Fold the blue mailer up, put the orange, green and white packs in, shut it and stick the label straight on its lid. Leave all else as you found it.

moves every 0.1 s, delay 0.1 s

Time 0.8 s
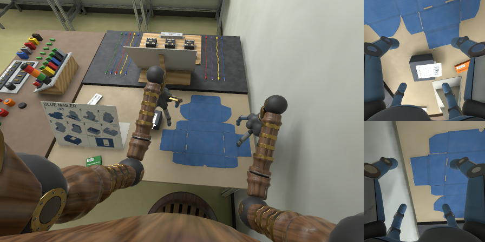C560 R598710351500600500440500580159t500408679i587500679m500587679r413500679e571673256 L476706386500600500529500404158t500592679i586500679m500414679r414500679e454669289

Rt500508500i489500500m500489500r511500500 L499499499500548500500t500492500i489500500m500511500r511500500
Rt500508500i489500500m500489500r511500500 L500500499500548500500t500491500i489500500m500511500r512500500
Rt500508500i489500500m500489500r511500500 L500500499500548500500t500491500i489500500m500511500r512500500
Rt500509500i489500500m500489500r511500500 L499499499500548500500t500491500i488500500m500512500r512500500
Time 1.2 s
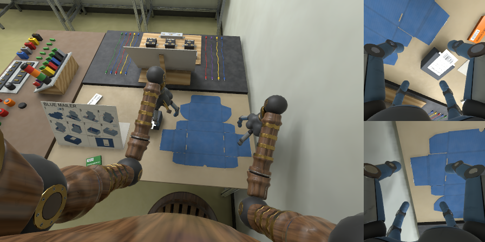C560 R598710351500600500440500580134t500419679i572500679m500572679r428500679e571673256 L476706386500600500448500415132t500580679i572500679m500428679r429500679e452669289

Rt500509500i488500500m500488500r512500500 L500499499500547500500t500491500i488500500m500512500r512500500
Rt500509500i488500500m500488500r512500500 L500499499500532500500t500491500i488500500m500512500r512500500
Rt500509500i488500500m500488500r512500500 Lt500491500i488500500m500512500r512500500
Rt500511500i487500500m500487500r513500500 L500499499500501500500t500489500i488500500m500512500r512500500
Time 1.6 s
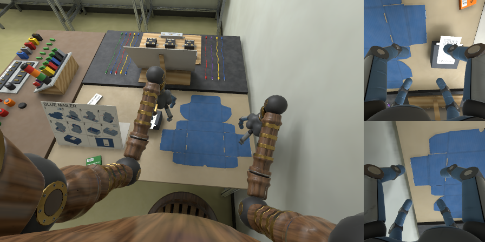C560 R598710351500600500440500580112t500429679i560500679m500560679r440500679e571673256 L476706386500600500420500440110t500570679i560500679m500440679r441500679e451669289

Rt500512500i487500500m500487500r513500500 Lt500488500i488500500m500512500r512500500
Rt500512500i494500500m500494500r506500500 Lt500488500i494500500m500506500r506500500
Rt500513500i494500500m500494500r506500500 Lt500487500i495500500m500505500r505500500
Rt500513500 L500499498500500500500i499500500m500501500r501500500
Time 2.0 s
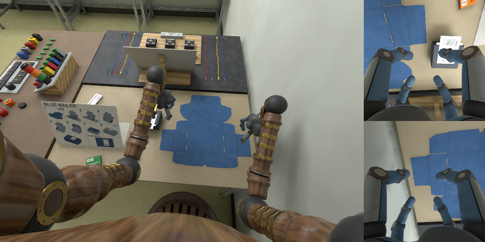C560 R598710351500600500440500580086t500444679i550500679m500550679r450500679e571673256 L476706386500600500420500440086t500556679i549500679m500451679r451500679e451669290

R499498498t500506498i488500497m500488497r512500497 Lt500494498i487500497m500513497r512500497
Rt500502500i499500500m500499500r501500500 L499499498t500498500i498500500m500502500r501500500
R500499499t500502500i501500500m500501500r499500500 Lt500496499i495500499m500505499r505500499
Lt500487497i487500495m500513495r513500495
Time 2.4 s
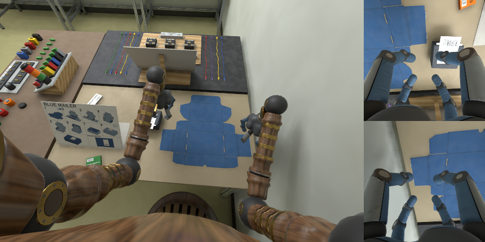C560 R598710351500600500440500580074t500451679i545500679m500545679r455500679e571673255 L476706385500600500420500440072t500548678i543500678m500457678r457500678e451669289

Lt500498501i504500501m500497501r497500501
Lt500501501 B498500500
Lm500489503 B488499501
Lm500495501r495500501 B473497503
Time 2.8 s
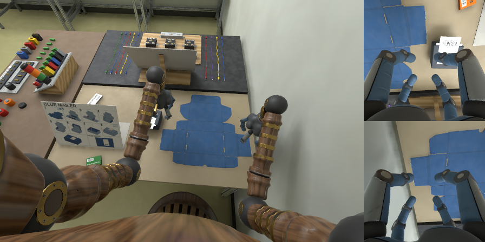C560 R598710350500600499440500580074t500453679i547500679m500547679r453500679e571673254 L476707384500600499420500440072t500546679i546500679m500455679r455500679e451669287

Lt500501500i501500500 B459495505
B450493507
B445493507
B445493507
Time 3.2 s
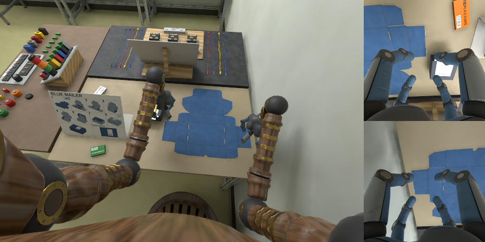C560 R598709350500600500440500580074t500453679i547500679m500547679r453500679e571673255 L476706384500600500420500440074t500547679i547500679m500453679r453500679e451669289

B450494506
B460495505
B473497503
B488499502
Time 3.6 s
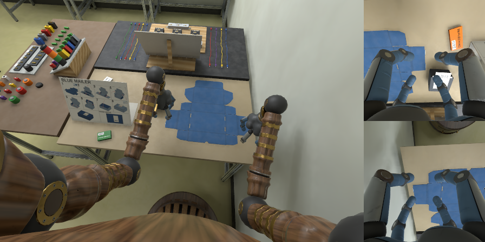C560 R598710352500600500440500580074t500453679i547500679m500547679r453500679e571673258 L476706387500600500420500440074t500547679i547500679m500453679r453500679e451669292

hold
hold
hold
hold
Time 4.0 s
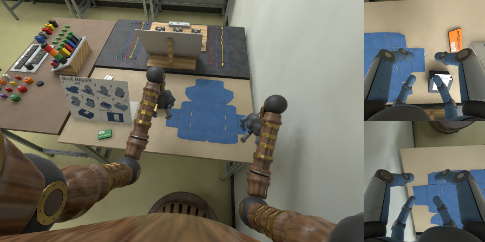C560 R598710350500600499440500580074t500453679i547500679m500547679r453500679e571673255 L476707385500600500420500440074t500547679i547500679m500453679r453500679e451669288

hold
hold
hold
hold
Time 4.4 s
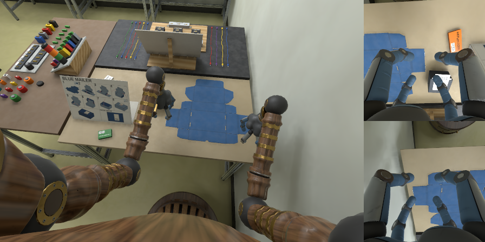C560 R598710351500600500440500580074t500453679i547500679m500547679r453500679e571673256 L476706385500600500420500440074t500547679i547500679m500453679r453500679e451669290

hold
R501503520503502502500 L509505515502497497500
R501507540505503503500 L518511531505494494500
R502509548506504504500 L522513538506494493500
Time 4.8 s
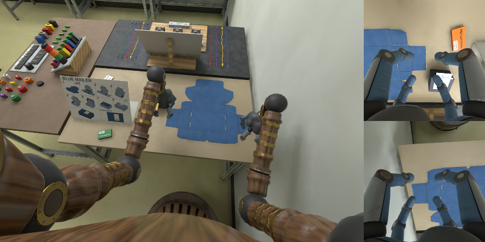C560 R599712363497600504442495581074t500453679i547500679m500547679r453500679e572672262 L481710395505600504424506436074t500547679i547500679m500453679r453500679e452668294

R502509549507504504500 L522513538506494493500
R502508548507504504500 L522512537507493493500
R501508547507504504500 L522512536507493493500
R501508546507504504500 L521513536507493493500
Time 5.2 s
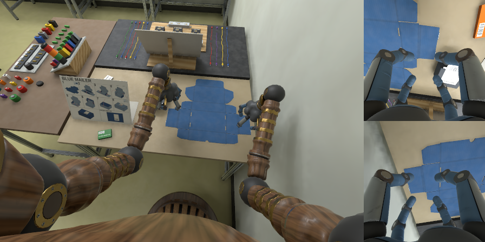C560 R599716381491599512447486584074t500453679i547500679m500547679r453500679e573667275 L490715409513599512431517430074t500547679i547500679m500453679r453500679e454664301

R501508546508504504500 L521512536507493493500
R501508547508505504500 L521513536507493493500
R502508547507505504500 L521514536507493493500
R502508547507504504500 L519518533507494493500
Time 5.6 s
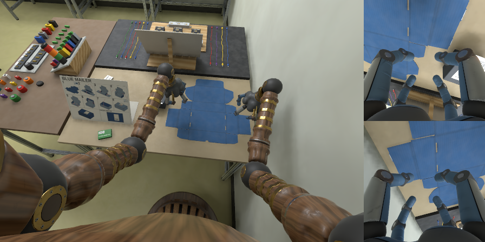C560 R599721405485596522455474585074t500453679i547500679m500547679r453500679e576661289 L500723428521595523442531425074t500547679i547500679m500453679r453500679e457659310

R502509546508504503500 L516524528507495494500
R501513544508504503500 L510534516505496496500
R501520538507504503500 L504539505
R501532524 L500526500
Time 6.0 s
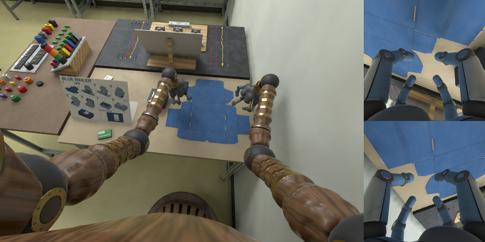C560 R600727422482594530461465585074t500453679i547500679m500547679r453500679e578653301 L504736434524593527446536424074t500547679i547500679m500453679r453500679e459656314

R499539509503501500500
R499526501502501500500
hold
hold
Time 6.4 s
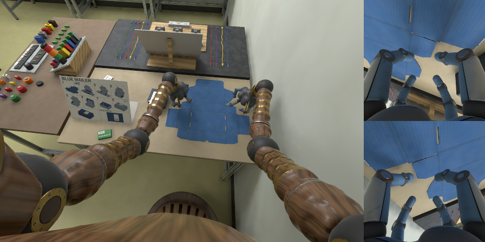C560 R600738425481593532462463585074t500453679i547500679m500547679r453500679e580650305 L504738434524593528447537424074t500547679i547500679m500453679r453500679e459656314

hold
R499512498 L499511499
R499524498 L499522499500500499500
R500522499 L500522499
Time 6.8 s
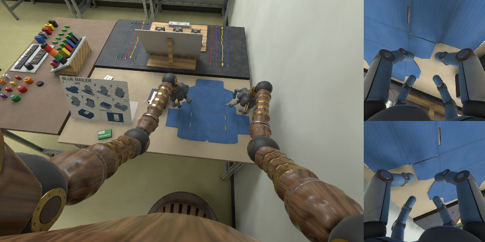C560 R600743425481593532462463585074t500453679i547500679m500547679r453500679e581649306 L504743434525593528447537424074t500547679i547500679m500453679r453500679e460655315

R499513497501500499500 L499514497
R498506486 L498506487
R496504474t500497501 L497503475
R494502467t500494502 L496502467t500505502
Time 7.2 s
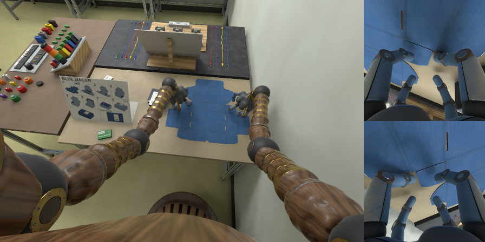C560 R600747420483593533462463585068t500459677i547500679m500547679r453500679e579653301 L503747430525593528447537424070t500543677i547500679m500453679r453500679e459658311

R494502464500500501500t500492503 L495502464t500506502
R494503463t500492503 L494502463t500507502
R493503463t500491503 L494502463t500507502
R492503463 L494503464t500508503
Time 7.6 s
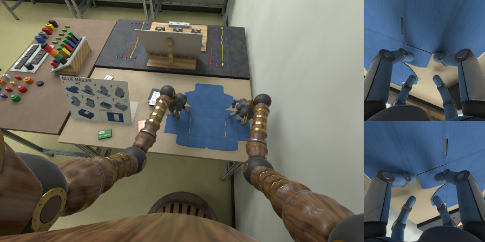C560 R597746406483593533462463585070t500457678i547500679m500547679r453500679e576663285 L501746415525593529447538424071t500544678i547500679m500453679r453500679e456667295

R490503465t500490503 L492503465t500508503
R489504469t500489503 L491503469t500509503
R487504472 L489503472
R485504477t500489503 L488503477t500510503
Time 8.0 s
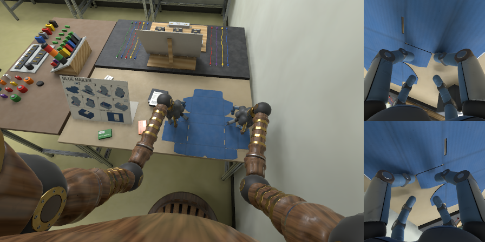C560 R594746394483593533462463585071t500456678i547500679m500547679r453500679e573669272 L498746403525593529447538424071t500544678i547500679m500453679r453500679e454671282

R483504481t500488503 L487503482
R482504486 L486504486t500511503
R482504489t500488503 L485504489
R481505492 L485504492t500512503
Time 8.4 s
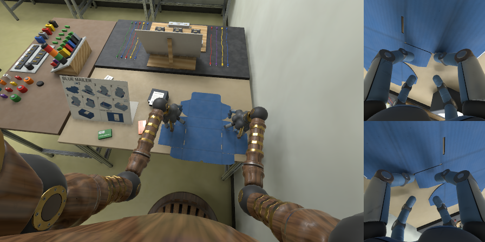C560 R586746388483593533461463585074t500453679i547500679m500547679r453500679e571671265 L492746397525593529447538424072t500544678i547500679m500453679r453500679e452673276

R481505495 L485504495
R482505497 L486504497t500513503
R484505498t500490503 L487504498
R489505498 L491504498t500513503
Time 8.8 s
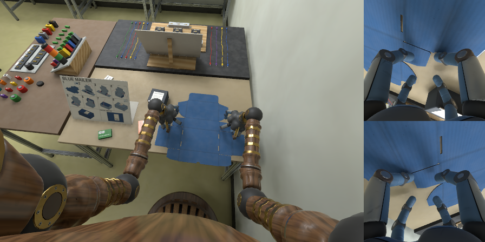C560 R581746388483593532461464585075t500452679i547500679m500547679r453500679e570672264 L487746397525593528447537424073t500546679i547500679m500453679r453500679e451673275

L496504498
R496506498 Lt500513503
hold
R497505498 L499503499t500514503
R503503501 L500496503
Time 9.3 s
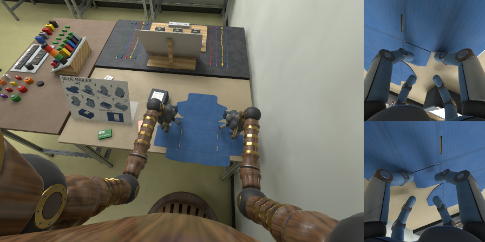C560 R580746388483593532461464585075t500452679i547500679m500547679r453500679e570672264 L486746397525593528447537424074t500547679i547500679m500453679r453500679e451673275

R508498504t500492502 L501487504
R507488503 L505477492502501499500
R499479497501499500500t500496501 L508471477504501498500t500494499
R483478491498497498500t500505499 L509477461505501496500t500489498
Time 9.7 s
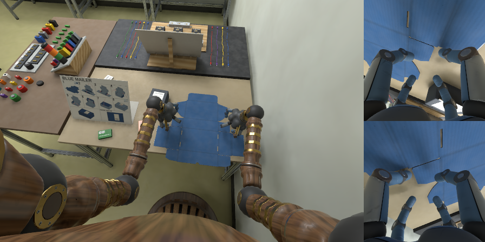C560 R582741387482593532461464585083t500444681i547500679m500547679r453500679e571671262 L488737393526592530447540425086t500558681i547500679m500453679r453500679e451674268

R467486488493494495500t500508498 L508486452507501494500t500489498
R458495489491492493500 L507492449508501494500
R454502490490491493500t500504499 L507493450508502494500
R454505489489491492500 L507494451508502493500
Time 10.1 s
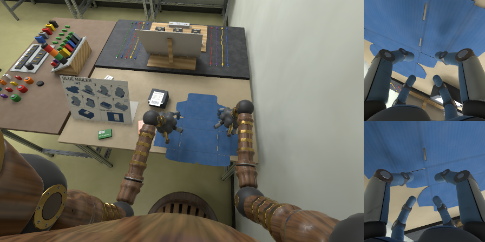C560 R566738383488597519449477583075t500452679i547500679m500547679r453500679e568671266 L493732374534586540449552431075t500548679i547500679m500453679r453500679e449674243

R455505489488492492500 L507494450508501493500
R455504489489492492500e484494520 L508494449508501494500
R458504488490492493500 L510495449508502494500
R474502492494494496500 L512499450509501493500
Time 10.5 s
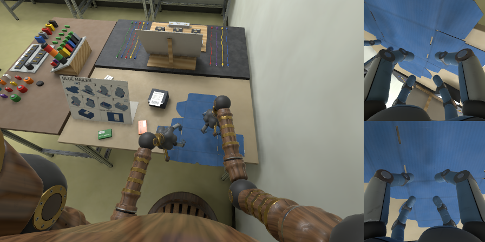C560 R545741377500600502437499577074t500453679i547500679m500547679r453500679e562669272 L498729350543576550454565440075t500548679i547500679m500453679r453500679e446668216

R492500497 L514503451509501493500
L518506451509501493500e489476453
L520509453510501493500e486476460
L521511454510502493500
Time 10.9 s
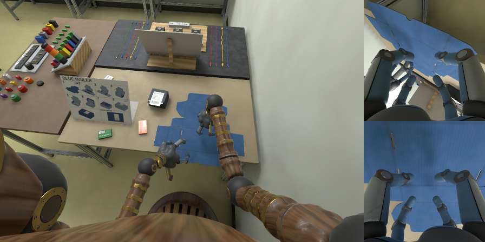C560 R545741377500600501436499577074t500453679i547500679m500547679r453500679e561668274 L505732333549565558459576449075t500547679i547500679m500453679r453500679e441658196

L518510457509501494500
L510506473505500496500
L503502490
L501500498
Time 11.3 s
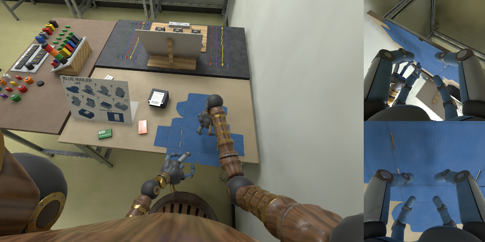C560 R545741377500600501436499577074t500453679i547500679m500547679r453500679e561668274 L510734321553557562463582456075t500548679i547500679m500453679r453500679e435653190

hold
hold
hold
R500499498
hold
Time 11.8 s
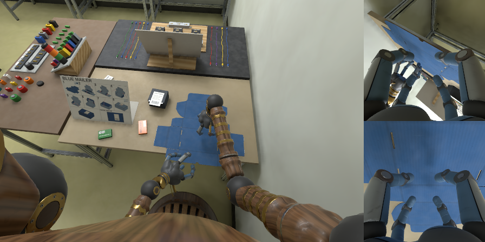C560 R545741377500600501436499577074t500453679i547500679m500547679r453500679e561669273 L510734321553557562463582456075t500548679i547500679m500453679r453500679e434653190

hold
hold
Le495501503
Le487502507
L500500499e482503509
